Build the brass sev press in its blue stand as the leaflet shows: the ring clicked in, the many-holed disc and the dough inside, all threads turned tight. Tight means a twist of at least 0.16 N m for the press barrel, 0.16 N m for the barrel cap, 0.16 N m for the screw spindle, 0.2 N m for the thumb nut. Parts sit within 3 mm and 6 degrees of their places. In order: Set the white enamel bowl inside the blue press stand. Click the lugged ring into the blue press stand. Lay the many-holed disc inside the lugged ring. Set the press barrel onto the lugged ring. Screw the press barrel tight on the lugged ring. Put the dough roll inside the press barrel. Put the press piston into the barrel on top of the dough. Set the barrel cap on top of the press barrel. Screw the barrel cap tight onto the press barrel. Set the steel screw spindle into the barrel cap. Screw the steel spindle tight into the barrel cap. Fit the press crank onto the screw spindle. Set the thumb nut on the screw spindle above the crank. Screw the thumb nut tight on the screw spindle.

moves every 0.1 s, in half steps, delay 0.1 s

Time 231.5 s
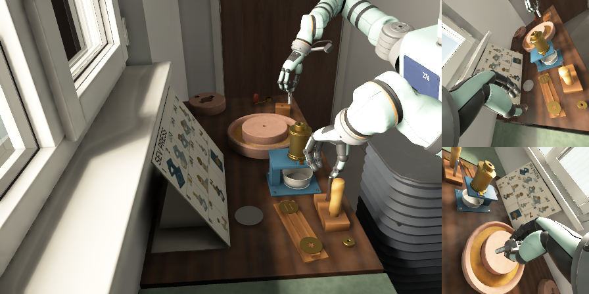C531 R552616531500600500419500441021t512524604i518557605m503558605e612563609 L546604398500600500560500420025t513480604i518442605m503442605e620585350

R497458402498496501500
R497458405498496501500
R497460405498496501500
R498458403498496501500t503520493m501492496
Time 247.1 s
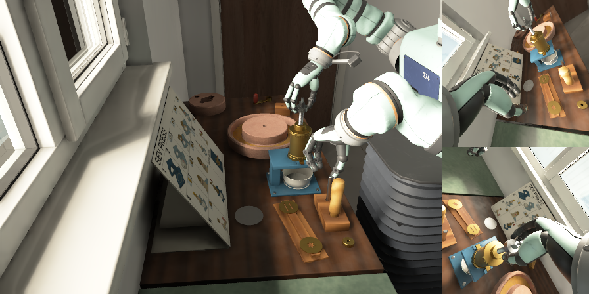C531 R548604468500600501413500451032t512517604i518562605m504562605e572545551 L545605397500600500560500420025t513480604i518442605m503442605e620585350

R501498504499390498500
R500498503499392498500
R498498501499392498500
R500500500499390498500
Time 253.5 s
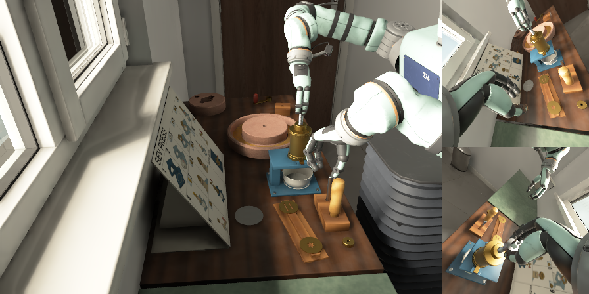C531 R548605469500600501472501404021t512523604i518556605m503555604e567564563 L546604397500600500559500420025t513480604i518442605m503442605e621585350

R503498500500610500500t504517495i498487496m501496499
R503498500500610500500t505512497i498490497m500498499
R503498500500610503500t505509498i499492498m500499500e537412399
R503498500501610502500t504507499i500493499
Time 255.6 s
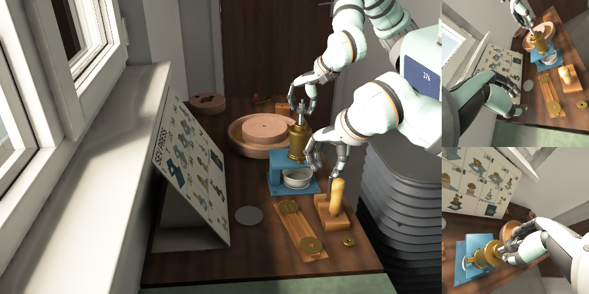C531 R548606469500600500431500572033t513516604i518562605m504562605e589529515 L546604397500600500559500420025t513480604i518442605m503442605e620585350

R503498503500444500500
R501498504500418500500
R501498504500400500500e444532607
R503498503499392498500
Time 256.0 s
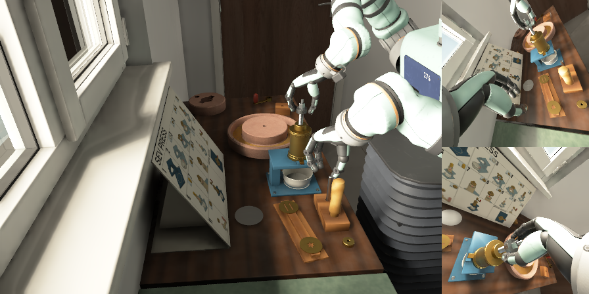C531 R548606469500600501408500540033t513516604i518562605m504562605e584529526 L546604397500600500559500420025t513480604i518442605m503442605e620585350

R501496502499390498500
R501496502497392500500
R503498503497392500500
R501498504500390500500
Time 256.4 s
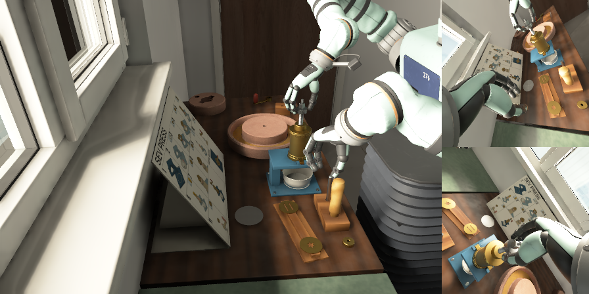C531 R548605468500600501408500461033t513516604i518562605m504562605e573543550 L546604397500600500560500420025t513480604i518442605m503442605e620585350

R501498504500390500500
R500498503499390498500
R498498501497390497500
R500498500497392497500
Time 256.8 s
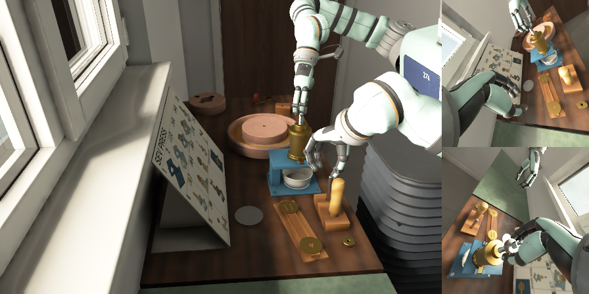C531 R548605469499600502467501405033t513516604i517562605m504562605e568561563 L546604397500600500560500420025t513480604i518442605m503442605e620585350

R503498500499392498500t500503500i500497500m500497500
R503498500500396497500t500505500i500495500m500495500
R503498500500406497500i500495500
R504498502499442498500t500504500i500496500m500496500
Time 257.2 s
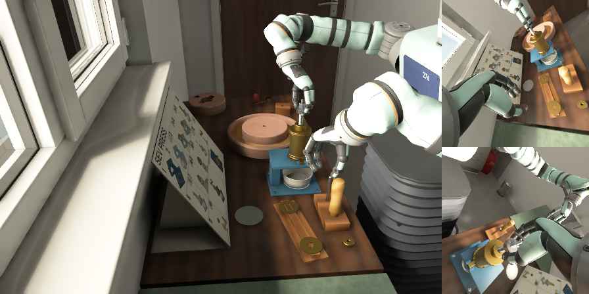C531 R548605469499600501545501411028t513519604i517560605m504559605e563574554 L545604397500600500559500420025t513480604i518442605m503442605e621585350

R504498502500482500500t500507498i500494498m500498499
R503498503502524499500t501518494i500488496m500496498
R503498503502558499500t502526490i500483494m500493497
R503496503500584500500t503524491i499484495m500494498
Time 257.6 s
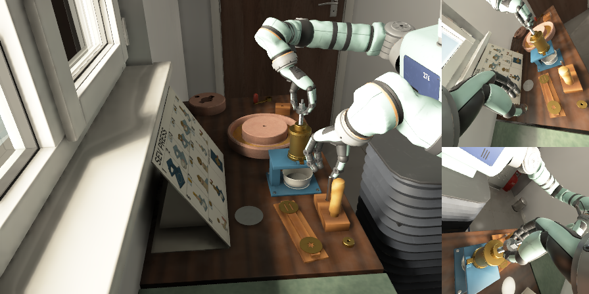C531 R548606469500600500560500420022t512522604i518557605m504556604e562576550 L546605397500600500559500420025t513480604i518442605m503442605e620584350

R504496502498600501500t504524491i498482494m500492497
R504496502498608501500t505523492i498483495m500493498e526432549
R504496502498610501500t504521493i499485495
R503496500498608501500t504518494i500487496m501495499
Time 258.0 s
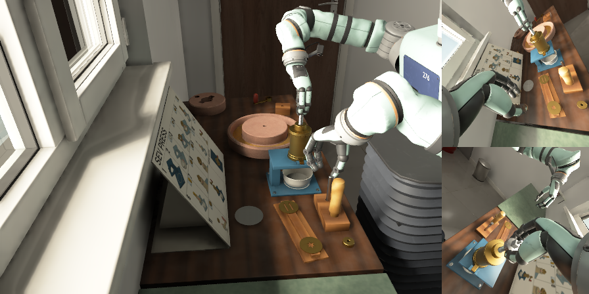C531 R548606469500600501492501400020t512523604i517557605m503555604e566567562 L546604398500600500559500420025t513480604i518442605m503442605e621585350

R503496500497610500500t504516496i500489497m501497499
R503496500497610500500t504513496i499491497
R504498499500610500500t504512497i499492498m500498499
R504498499501610502500t504510497i499493498
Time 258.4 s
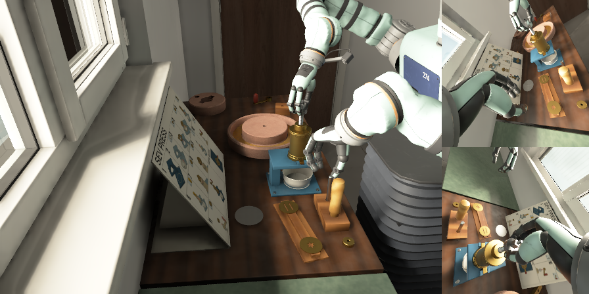C531 R548606469501600500422500437021t512522604i518556605m504555605e572547557 L546604397500600500559500420025t513480604i518442605m503442605e620585350

R503496500501612502500i499492498
R503496500501612502500t504513497i499490498m500497499
R503496500503610503500t504516496i499488497m501496499
R503496500503604503500t504519494i499486496m501495498
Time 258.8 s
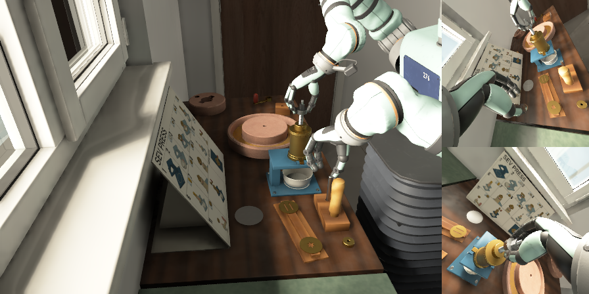C531 R548606469501600499401501516022t512522604i518557605m503555604e581532534 L546604397500600500559500420025t513480604i518442605m503442605e620585350

R503496500501592502500t503514496i499490497m500496499
R501496502501558502500t501504499i500497499m500499499
Rt500499500i500501500m500501500
R501496502t500498500i500501500m500501500
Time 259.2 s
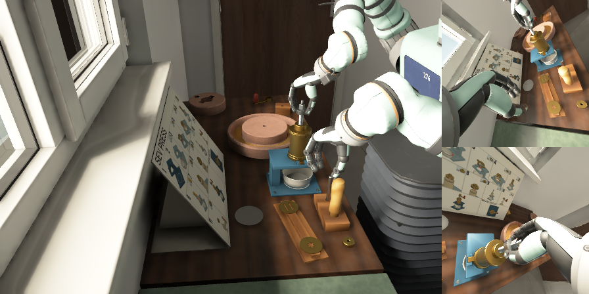C531 R548606469500600500430500571022t512522604i517557605m503556605e589529515 L546605397500600500559500420025t513480604i518442605m503442605e620585350

R501496502500500500500t500498500i500502500m500502500
Rt501498500i500502500m500503500
Rt501497500i500503500m500503500
hold
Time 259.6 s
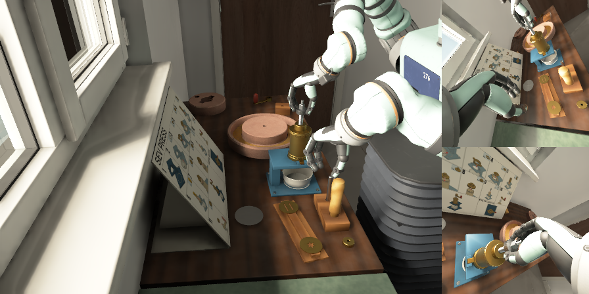C531 R548606469500600500431500572027t512520604i518560605m503558605e589529514 L546604397500600500559500420025t513480604i518442605m503442605e620585350

Rm500502500
hold
hold
Rm500501501
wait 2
R504498502500472500500
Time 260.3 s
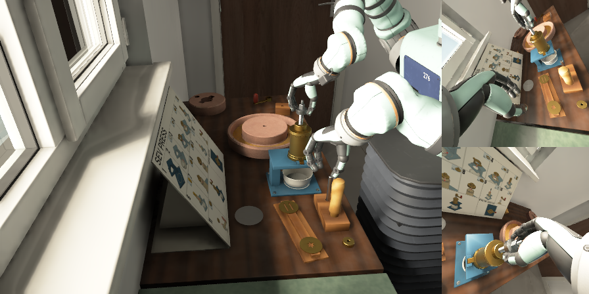C531 R548606469500600500431500572032t512517604i518562605m503562606e589529514 L546604397500600500559500420025t513480604i518442605m503442605e620585350

R503498503500440500500
R501496504500416500500
R503496503500400500500
R503498503499392498500e439550619
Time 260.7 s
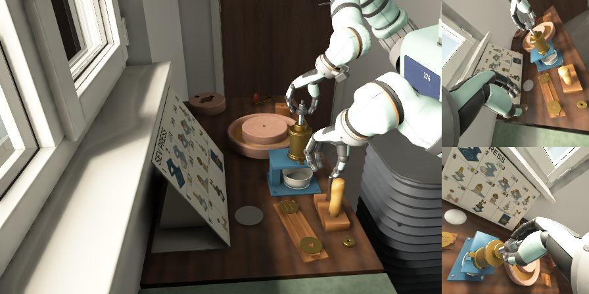C531 R548606468500600501405500531032t512517604i518562605m503562606e585529525 L546604397500600500559500420025t513480604i518442605m503442605e620585350

R503498503499390498500
R501498504499390498500
R501498504500392500500
R500498503499392498500
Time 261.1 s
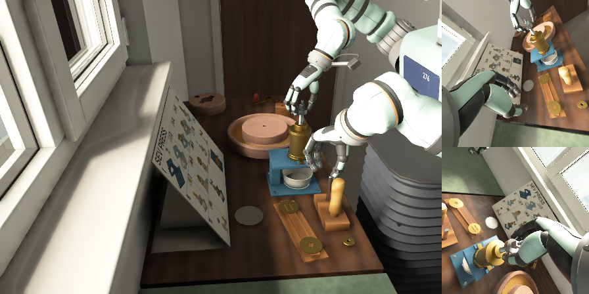C531 R548606469500600501413501451032t512517604i518562605m503562606e574542550 L545605397500600500560500420025t513480604i518442605m503442605e620585350

R500498503499390498500
R500498503497392500500
R500498503499392498500
R500498503500390497500
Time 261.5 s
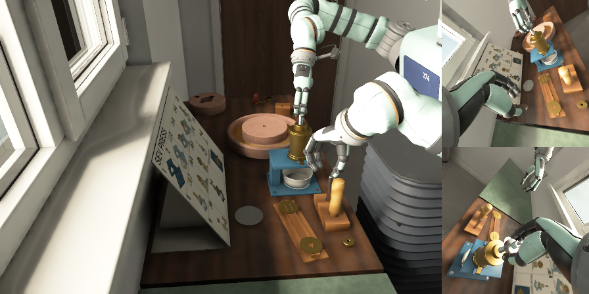C531 R548606469499600502477501403032t512517604i518562605m503562606e568560563 L546604397500600500560500420025t513480604i518442605m503442605e620585350

R503498500499390496500t500502501i500497500m500496500
R503498500497396497500t500504501i500495500m500494500
R503498500499408498500t500505500i500495500
R504498499500442497500t500501500i500499500m500499500
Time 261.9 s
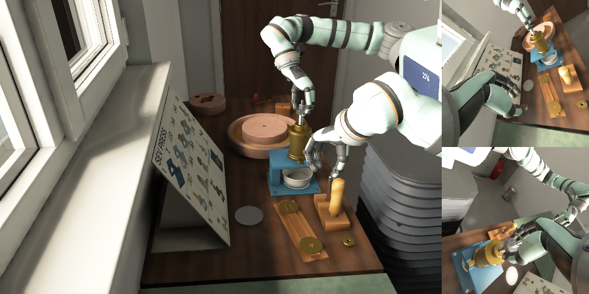C531 R548606469499600500553501415027t512519605i518559606m503558606e563574555 L545605397500600500559500420025t513480604i518442605m503442605e620585350

R504498502500484497500t501507498i500495499m500499499
R504496505500526500500t501514496i500491497m501497498
R504496505500556500500t502520494i500488496m501494497
R504498502500582500500t503519494i499487496
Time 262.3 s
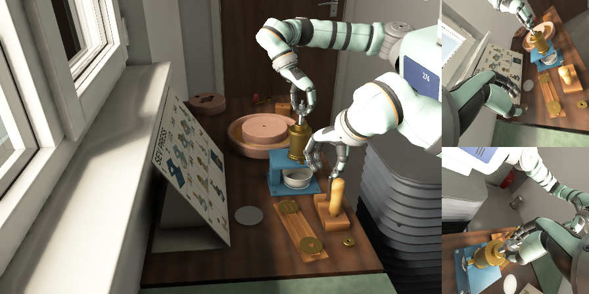C531 R548606469500600500555500416022t512522604i518557605m504556605e562576551 L545605397500600500559500420025t513480604i518442605m503442605e620585350

R504496502500602500500t504521493i499485496m500493498e521452558
R504496502498610501500t504522492i499485495m500493498
R504496502498610501500t504521493
R504496502497610500500t504520494i499486496m500494498
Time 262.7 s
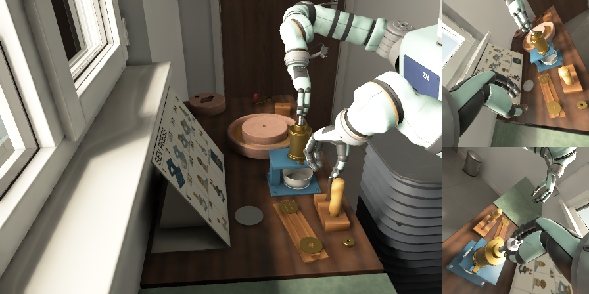C531 R548607469499600501482501402021t511523604i518557605m504555605e566566562 L546604397500600500560500420025t513480604i518442605m503442605e621585350

R503498500497610500500t505517495i499488497
R504496499498610501500t505515496i499490498m500496499
R504496499500610500500t505513496i499491497
R503498500500610500500t504512497i500492498m500497499
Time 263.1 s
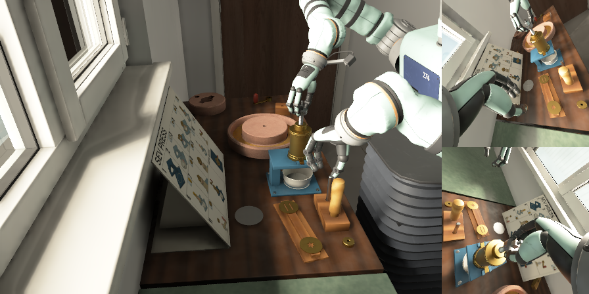C531 R548607469501600500416501446021t512522604i518557605m503555605e572546556 L546604398500600500559500420025t513480604i518442605m503442605e620585350

R503498500501610502500t504510498i500493498
R503496500503612503500m500498499
R503496500503610503500i499492498
R503498500501606502500t503511497
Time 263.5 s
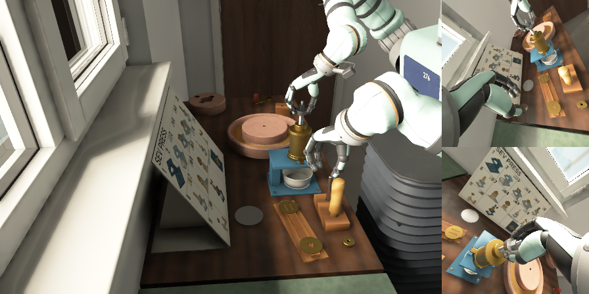C531 R548607469501600500403501525022t512522604i518557605m503555605e581532533 L546604397500600500559500420025t513480604i518442605m503442605e620585350

R503498500500594503500t502508498i500494499
R503496500500558503500t501503500i500498500m500499500
Rt500499500i501500500m500501500
R501496502t500498500i500501500m500501500
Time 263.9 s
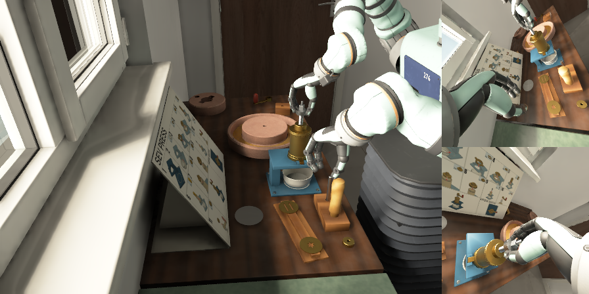C531 R548607469500600500431500572023t512522604i518558606m503556605e590529514 L546605397500600500559500420025t513480604i518442605m503442605e620585350

Rt501498500i500502500m500502500
Rt501498500i500502500m500502500
Rt501497500i500503500m500503500
Rt500497500i500501500
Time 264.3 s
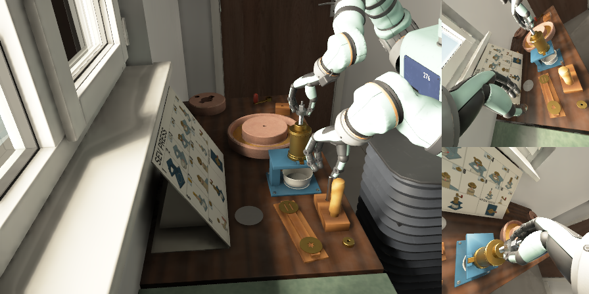C531 R548607469500600500431500572028t512519604i518560606m503558605e590529514 L546605397500600500559500420025t513480604i518442605m503442605e620585350

Rm500502500
Rm500502500
hold
Ri500501500
R501498502500496500500
R503498503500472500500m501500500
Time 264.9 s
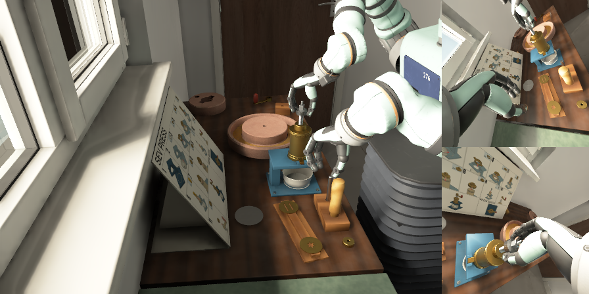C531 R548607469500600500430500572032t512517604i518562606m503562605e590529514 L546604397500600500559500420025t513480604i518442605m503442605e620585350

R503496503500444500500
R501496504500418500500
R501498504500400500500
R503498503499392498500
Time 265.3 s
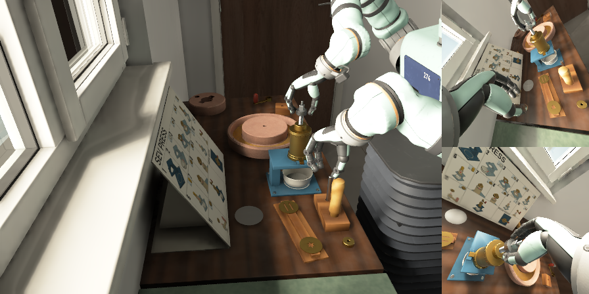C531 R548607468500600501405500531033t512517604i518562606m504562605e586529524 L546604397500600500559500420025t513480604i518442605m503442605e620585350

R503498503499392498500
R503498503500392500500
R501498504500390500500
R500498503499390498500
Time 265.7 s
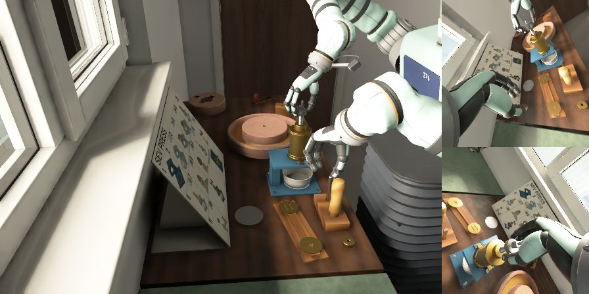C531 R548607469500600502413501451033t512517604i518562606m504562605e575540549 L546604397500600500560500420025t513480604i518442605m503442605e620585350

R500498503497390497500
R500498503497392497500
R500498503497392500500
R501498502499390498500
